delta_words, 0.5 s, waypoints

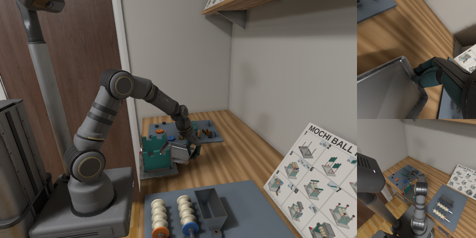R 26 514 845, -33 94 1, 94 33 -6, 0, tips 17 44 101, 22 57 108, 5 53 108. Base. Camera 1391, -2 37 93, 100 5 0

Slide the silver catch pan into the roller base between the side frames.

R right 17 down 2 away 7 ccw 2 tipleft 1t501521485i495472490m499478488 B500500500
